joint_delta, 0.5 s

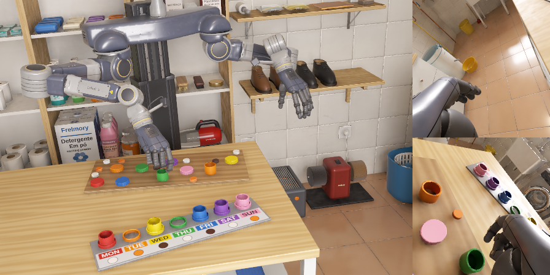R joints 65 95 -100 115 61 -54 54, 478 -220 46, 0 0 -100, 99 14 0, 36, tips 15 12 112, 15 82 113, 6 44 74, -10 40 66, -21 39 60. L joints 71 75 -70 116 61 -85 37, 463 279 113, 0 0 -100, -100 1 0, 96, tips 15 12 123, 21 -106 124, 4 -106 125, -13 -107 122, -28 -104 102. Torso joints 541. Base. Camera 1666 -649 691, -82 41 -40, 47 88 -7

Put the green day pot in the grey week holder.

R499463467491447513510482t502511494i502484495m500500500r500500500l501500499
